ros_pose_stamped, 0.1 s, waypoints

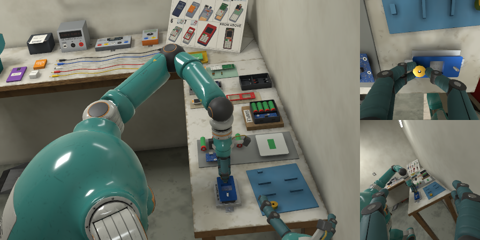R 442 -342 282, 31 95 -7, 85 -31 -42, 126, tips 0 -75 146, 12 74 147, -12 74 147. L 422 119 50, -1 -1 -100, -27 -96 1, 17, tips 0 18 145, 12 -15 147, -12 -16 147. Base. Camera 100 -1040 995, 15 84 -52, 97 -24 -11
right_pose: {position: {x: 0.4423, y: -0.3419, z: 0.2821}, orientation: {x: -0.670, y: -0.293, z: -0.452, w: 0.511}}
right_gripper: {position: 0.1261}
right_thumb: {thumb_x: 0.0000, thumb_y: -0.0749, thumb_z: 0.1456}
right_index: {index_x: 0.0115, index_y: 0.0736, index_z: 0.1467}
right_middle: {middle_x: -0.0115, middle_y: 0.0736, middle_z: 0.1467}
left_pose: {position: {x: 0.4224, y: 0.1186, z: 0.0496}, orientation: {x: 0.991, y: -0.136, z: -0.005, w: 0.006}}
left_gripper: {position: 0.0166}
left_thumb: {thumb_x: 0.0000, thumb_y: 0.0182, thumb_z: 0.1453}
left_index: {index_x: 0.0115, index_y: -0.0154, index_z: 0.1470}
left_middle: {middle_x: -0.0115, middle_y: -0.0156, middle_z: 0.1469}
base: {forward: 0.0000, left: 0.0000, turn_left: 0.000}

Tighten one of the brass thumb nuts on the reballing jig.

right_pose: {position: {x: 0.4422, y: -0.3420, z: 0.2820}, orientation: {x: -0.670, y: -0.292, z: -0.452, w: 0.511}}
left_pose: {position: {x: 0.4210, y: 0.1190, z: 0.0498}, orientation: {x: 0.881, y: -0.473, z: 0.001, w: 0.006}}
left_gripper: {position: 0.0023}
left_thumb: {thumb_x: 0.0000, thumb_y: 0.0096, thumb_z: 0.1419}
left_index: {index_x: 0.0115, index_y: -0.0085, index_z: 0.1449}
left_middle: {middle_x: -0.0115, middle_y: -0.0106, middle_z: 0.1444}
base: {forward: 0.0002, left: -0.0001, turn_left: 0.000}
